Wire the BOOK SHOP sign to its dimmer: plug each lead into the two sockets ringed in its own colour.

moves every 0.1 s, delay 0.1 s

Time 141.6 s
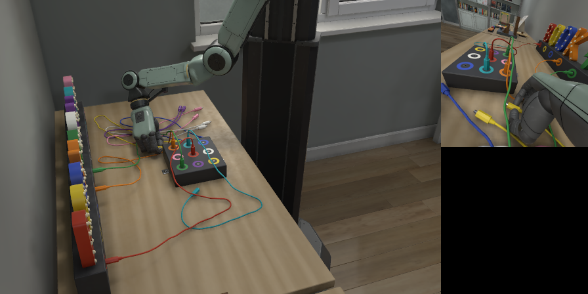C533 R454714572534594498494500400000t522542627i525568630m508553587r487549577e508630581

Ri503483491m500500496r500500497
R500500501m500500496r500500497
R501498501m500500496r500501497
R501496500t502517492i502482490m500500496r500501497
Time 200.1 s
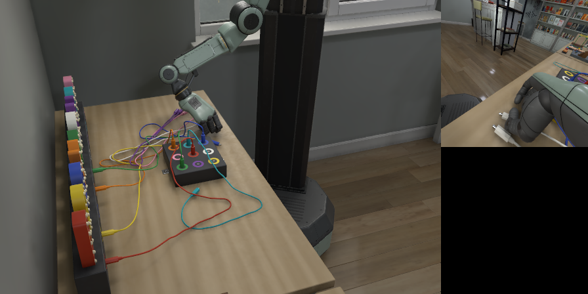C533 R499711605525594523563502423005t525541625i523577630m508552589r486548580e531615635

R502511503498500499500t490484508
R501511503496500501500t490484507
R501511503494500504500t490484507
R501511503493500504500t489484506
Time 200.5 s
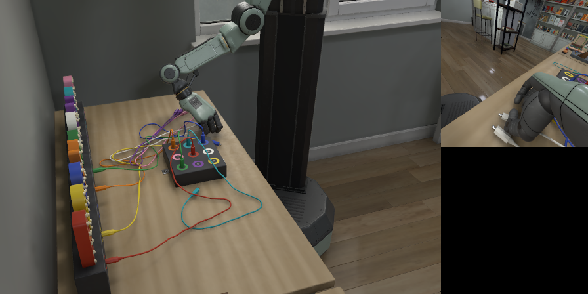C533 R499711605523595522563502423007t524539626i523577630m508552589r486548580e533617636

R500511503494500503500t489484506
R500512503496500501500t490485505
Rt491486504
Rt492486504
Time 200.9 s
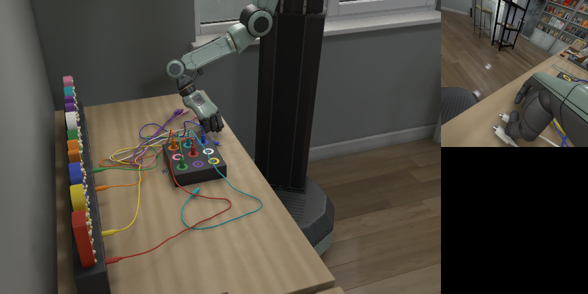C533 R499711605516597516563502423010t522536625i523577630m508552589r486548580e540619639

Rt493487504
Rt493489504
Rt494490503
hold
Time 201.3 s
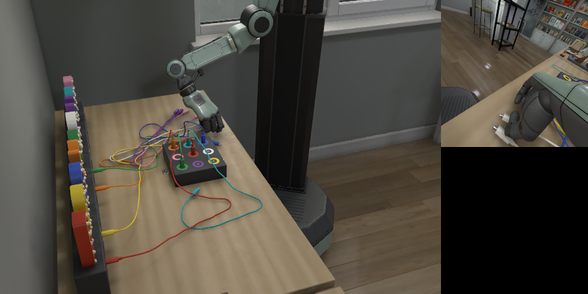C533 R500712605516597516563502423011t521535624i523577630m508552589r486548580e540619639

hold
Rt495491503
hold
hold
hold
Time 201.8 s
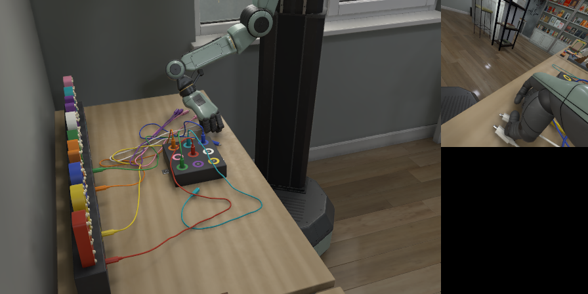C533 R499712605516597516563502423011t522535623i523577630m508552589r486548580e540619639

R499510501t495491504
hold
R499507501t495491504
R499503502
R499498502t497492504
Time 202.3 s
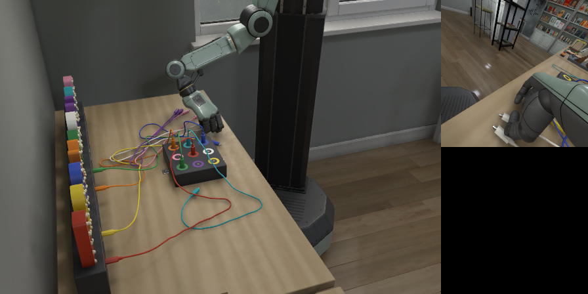C533 R499712605516597516563502423011t522535623i523577630m508552589r486548580e540619639

R500492501
R500491501t499495503
R500492501t502504501
R500496500t503508500
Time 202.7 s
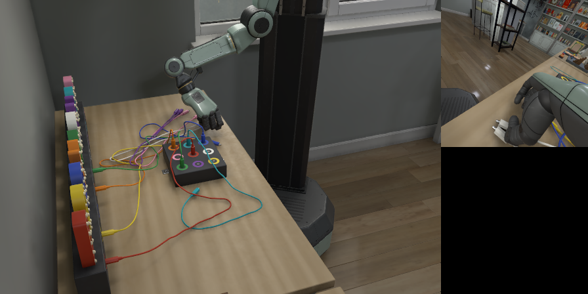C533 R499709606517597515563501423019t519527627i523577630m508552589r486548580e541620640

Rt503508499
R500500500500500500500
Rt501502500
Rt500501501
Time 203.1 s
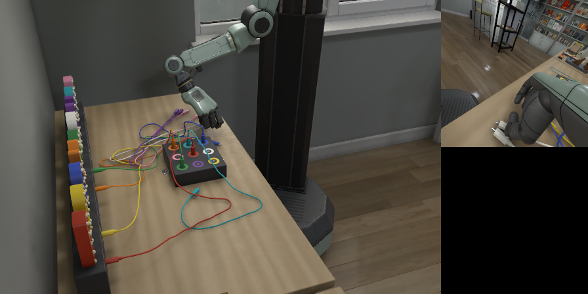C533 R499708606518597515563500423011t522535627i523577630m508552589r486548580e542620640

hold
Rt500500501
hold
hold
R500496500
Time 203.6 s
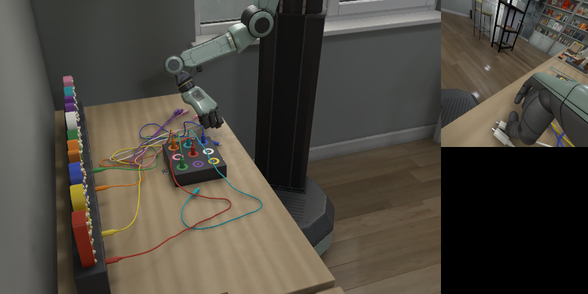C533 R499708606518597515563500423010t522536628i523577630m508552589r486548580e542620640

R500491500
R501491500
R501494500
hold
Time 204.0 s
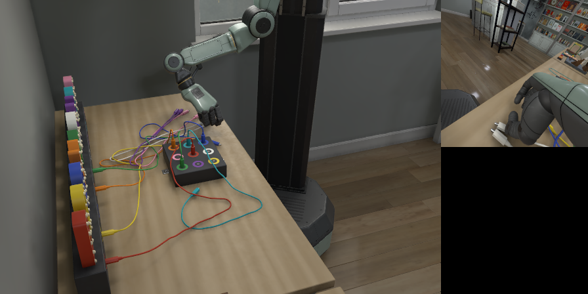C533 R499705606517597515563500423010t522536629i523577630m508552589r486548580e543620640

hold
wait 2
R500500500
Rt500498503i499503505
Rt500487513i497516515
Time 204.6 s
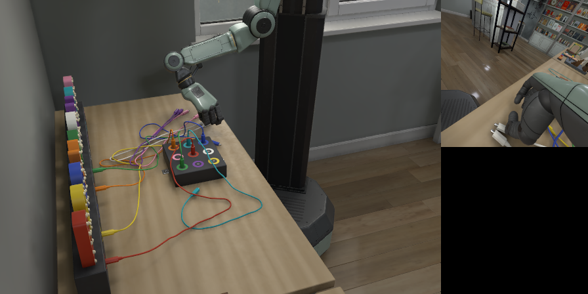C533 R499704606518597515563500423010t522536629i523578631m508552589r486548580e543620641

Rt501469520i496533519
Rt499461515i498539511
Rt499470506i500529501
Rt497483499
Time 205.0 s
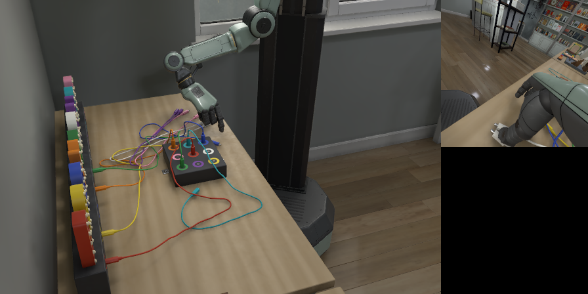C533 R499704606518597515563500423066t522500649i519617650m508552589r486548580e543620641

Rt498491499
hold
hold
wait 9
R500493500t500506501i500491502
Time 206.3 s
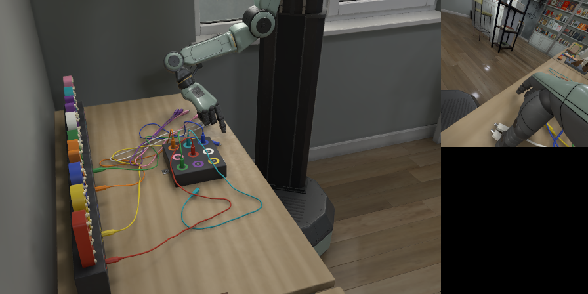C533 R499704606518597515563500423083t520487647i520625648m508552589r486548580e543620641

R500486500t500509501i500488502
R500482500501504501500t500511501i500486502
R500481500502508503500t500511500i500489500
R501482500503513504500t500511500i500489500
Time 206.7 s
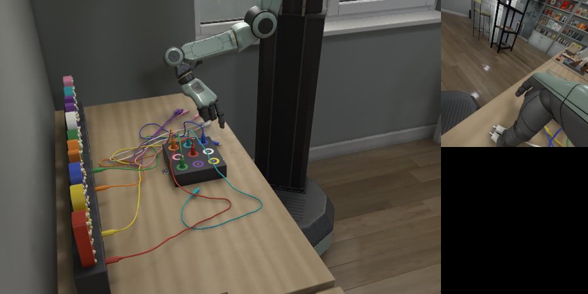C533 R499699606517597515561501421068t520496649i520613650m508552589r486548580e546621641

R501483500504516505500t499511500i499490500
R501484500505517506500t499511500i499490500
R500485500505517506500t500511500i500489500
R500486500505517505500t500510500i500489500
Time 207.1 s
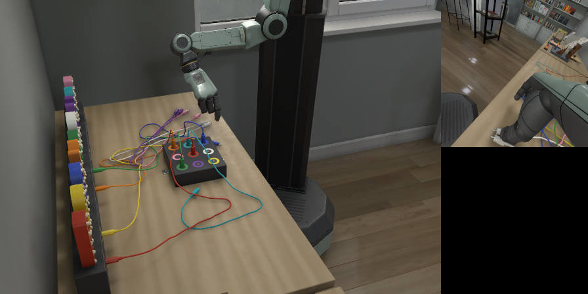C533 R499691606513598517542511410047t519510649i519599650m508552589r486548580e556623644

R500487500505517505500t500510500i500489500
R500487499504517506500t500510500i501489500
R501488499504517506500t500510500i501489500
R501488500505517506500t500510500i500494500
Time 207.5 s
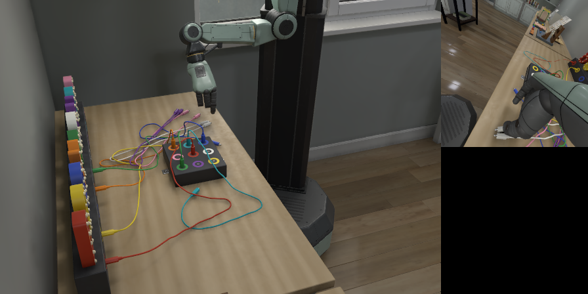C533 R499685606510597522516520403027t519523649i520585650m508552589r486548580e565624647

R500488500505517506500t500510500i500495500
R499489500505517506500t501508498i502490497m500500499r500500499
R499489501505517506500t500499500i500498500m500500501r501500500
R499489501504517506500t500501500r501500500
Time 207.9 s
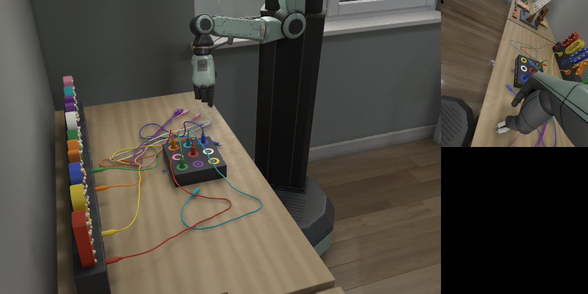C533 R499680606508596527488527405011t519535648i521576650m508552589r486548580e573624650

R499489501504517506500t500506499i500497499m499500500r500500499
R499490501505517506500t502519495i503482494m500500496r499500497
R498490502505517506500t500500501i500502500m499500500r499500500
R498490503505517506500m500500501
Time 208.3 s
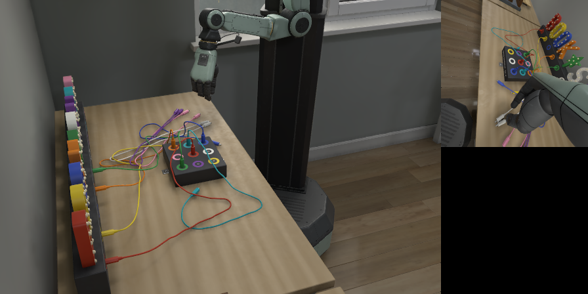C533 R498675607507595531461532414000t520542647i522569648m508552588r487549578e578624652

R497491503505517506500r500500502
R496492504505517506500t500496500i499504501
R496492504504517506500
R495493505504517506500
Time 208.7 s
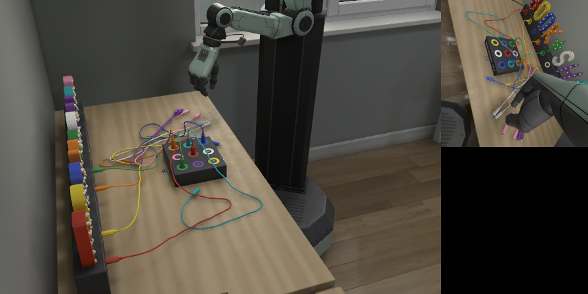C533 R497671608508593536437533430010t519536649i521576650m508553589r486548580e580624654

R494493506505517506500
R494494507505517506500
R494496507505517506500
R493497508505517506500
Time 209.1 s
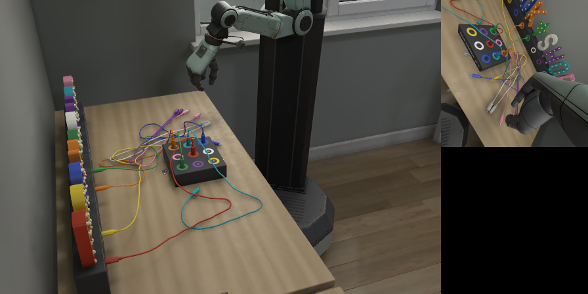C533 R495668611510591540418530451010t520535648i521577650m508553589r486548580e580624655

R493497508505517506500
R493499508505517505500
R493500508505517505500
R492500509505517506500
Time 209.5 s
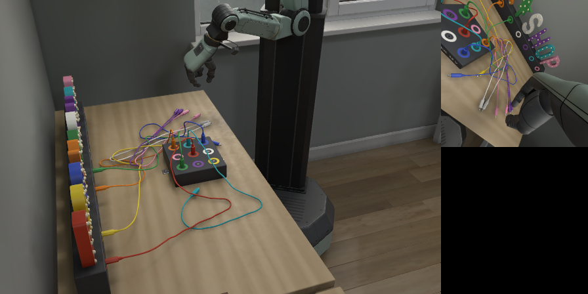C533 R492666615513589543406525477010t520535648i521577650m508553589r486548580e577624654

R492500509506517506500
R492501509506517506500
R492502509505517506500
R492503510505517506500
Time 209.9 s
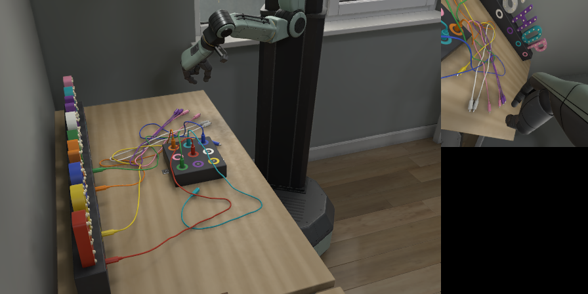C533 R488666619517587546402517505010t520535648i521577650m508553589r486548580e572624650

R491503510505517506500
R491505510505517505500
R492507510505517505500
R493510508505517506500
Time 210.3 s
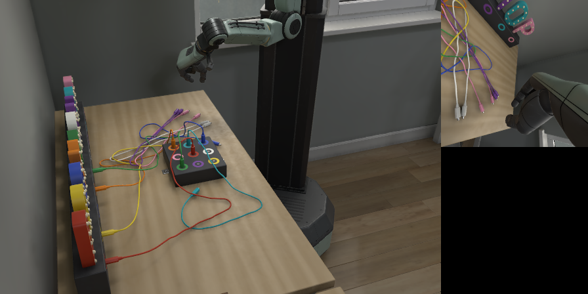C533 R485668624523585547405508532010t520535648i521577650m508553589r486548580e567624646

R494513506505516506500
R497514504504513505500
R499514502503510504500
R499514500
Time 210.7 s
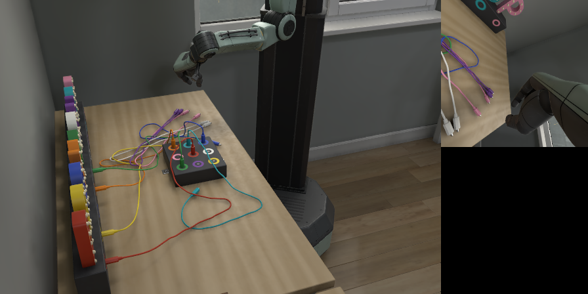C533 R483673627527584547416497553010t520535648i521577650m508553589r486548580e561624641

R500513500500502500500
R500508501
R500502500
hold
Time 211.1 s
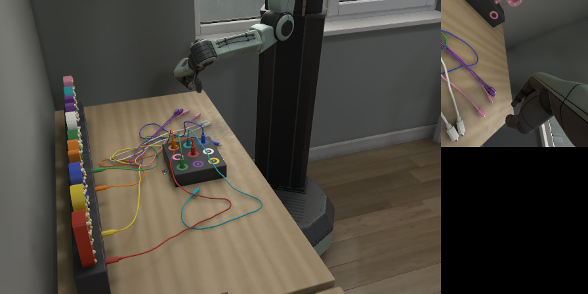C533 R483679627529584547419496558010t520535648i521577650m508553589r486548580e560623640

hold
R500501500
R500505500e501505501
R500513500e501513501
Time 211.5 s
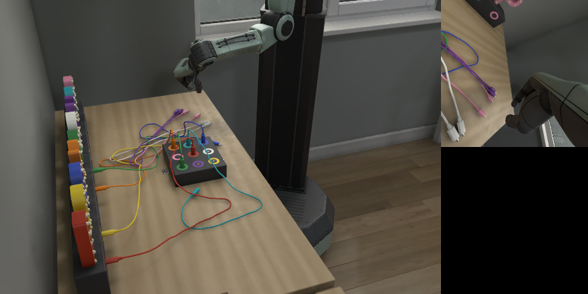C533 R483679627528584546419496558010t520535648i521577650m508553589r486548580e560623640

R500520500e501519500
R500524500e500521500
R500525500e500521500
R500521500e501521500
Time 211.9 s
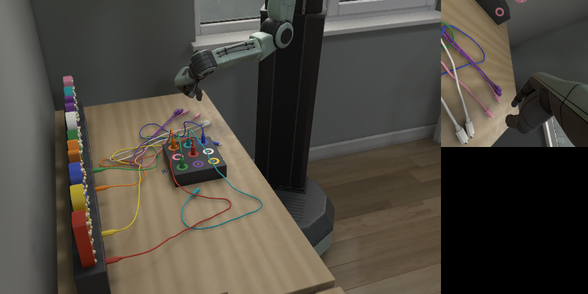C533 R483688627528584546419496558010t520535648i521577650m508553589r486548580e560631640

R500515500e501521501
Re501513501
hold
hold
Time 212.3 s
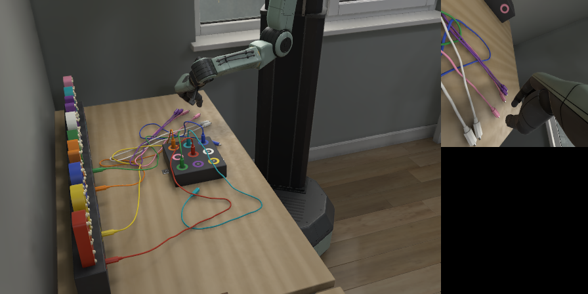C533 R483693627528584546418496558010t520535648i521577650m508553589r486548580e560639640

hold
hold
R500507500
R500513500
R501513501500499501500
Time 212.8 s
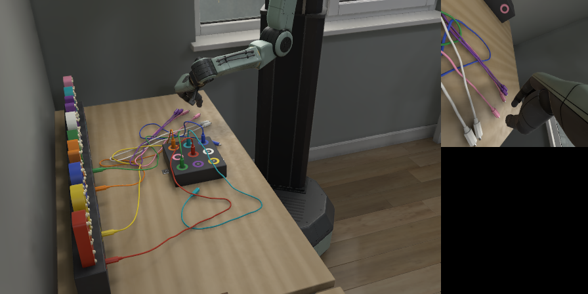C533 R483695627528584546419496558010t520535648i521577650m508553589r486548580e560638640

R501511500
R500508500
hold
R500501500500500500500
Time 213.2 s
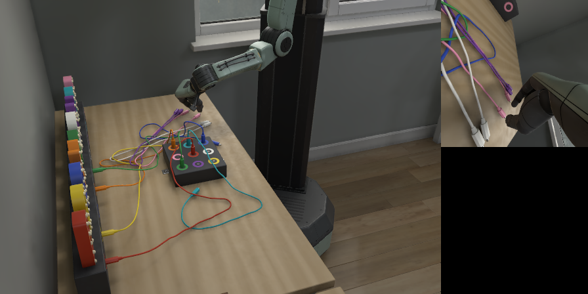C533 R483700627527584547418495557010t520535648i521577650m508553589r486548580e560638640

hold
hold
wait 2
R500502500504500497500
R499505500508500495500
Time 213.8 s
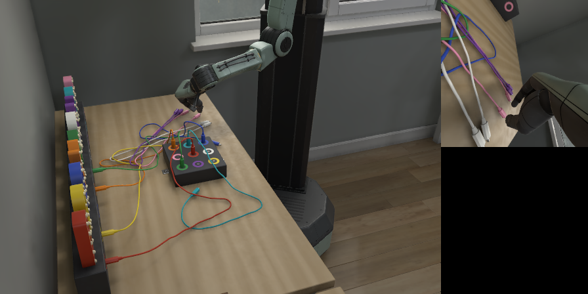C533 R483700627527584547418495557010t520535648i521577650m508553589r486548580e560638640

R498507500511500493500
R499508500512500492500
R499508500512500492500
R499508500512500492500
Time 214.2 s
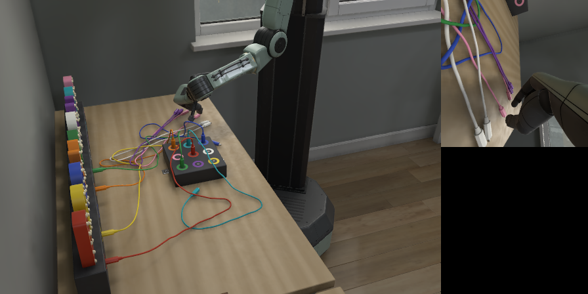C533 R483702628536573559418495556010t520535648i521577650m508553589r486548580e553637633

R499508499512500492500
R499508499511500493500
R499508499508500494500
R499508499505500496500
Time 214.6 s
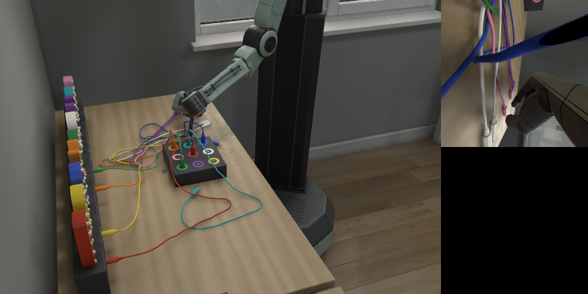C533 R483705628543556571417494555010t520535648i521577650m508553589r486548580e542632624

R498506501
R496504503500499500500
R497505503
R499506501
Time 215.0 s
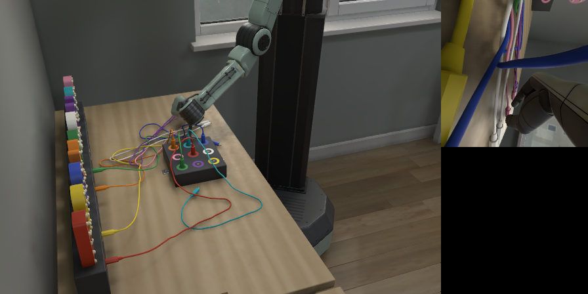C533 R482708629545551573417495555010t520535648i521577650m508553589r486548580e537629619

R501506499
R501505498
hold
R501502500
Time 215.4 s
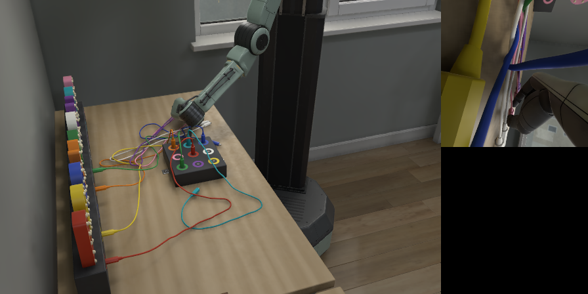C533 R481710629545551574416495555010t517536648i521577650m508553589r486548580e535628618

Rt503499501
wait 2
Rt502502500i500496500
Rt502504500
Ri501495500
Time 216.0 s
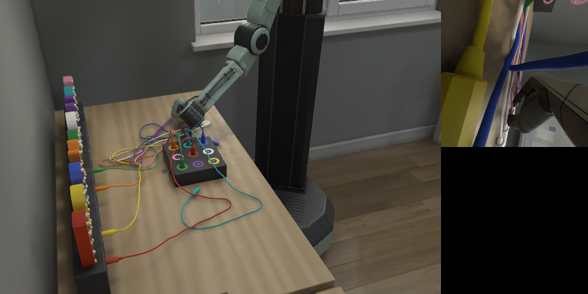C533 R481710629545551574416495555009t517537648i520577650m508553589r486548580e535628618

Rt502504500i501493499
Rt502504500i501492499
Rt502504500
Rt502504500i501492499
